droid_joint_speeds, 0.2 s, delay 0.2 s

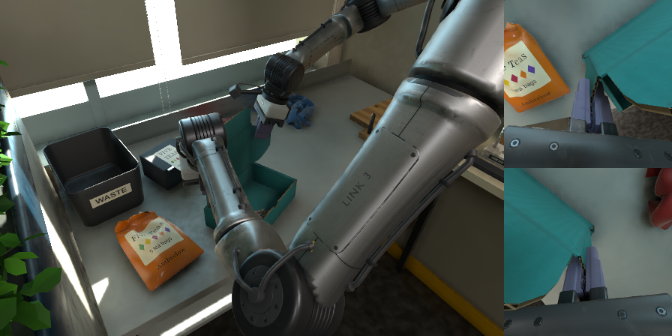R joints 60 21 -97 97 49 -62 36, 459 5 165, 20 23 -95, 75 -66 0, 2. L joints 13 39 -31 109 42 -80 -7, 447 245 165, 23 -21 -95, -68 -73 0, 2. Torso joints 541. Camera 46 661 683, 43 -64 -64, -83 -56 1

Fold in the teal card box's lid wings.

[-0.13, -0.09, 0.11, 0.03, -0.26, -0.35, 0.70, 1.00, -0.12, -0.18, 0.08, 0.11, -0.41, -0.16, 0.70, 1.00, 0.000]
